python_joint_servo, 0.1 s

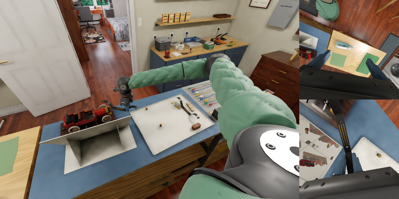R joints 78 52 -98 103 -101 75 11, 742 -279 140, -1 0 -100, 67 -74 -1, 19. L joints 36 113 -17 113 116 -101 15, 469 650 656, 0 0 -100, 0 100 0, 110. Torso joints 883. Base. Head -34 41. Camera 130 -45 790, 62 -42 -66, -56 -83 0
right.servo_j([1.362, 0.906, -1.716, 1.806, -1.770, 1.301, 0.198])
right.gripper.move(0.019)
left.servo_j([0.632, 1.971, -0.298, 1.977, 2.019, -1.762, 0.267])
left.gripper.move(0.110)
torso.move(0.883)
base.move(0.000, 0.000, 0.000)
head.move(-0.589, 0.721)

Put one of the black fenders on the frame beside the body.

right.servo_j([1.401, 0.797, -1.726, 1.742, -1.742, 1.320, 0.001])
right.gripper.move(0.009)
left.servo_j([0.631, 1.970, -0.297, 1.977, 2.020, -1.763, 0.268])
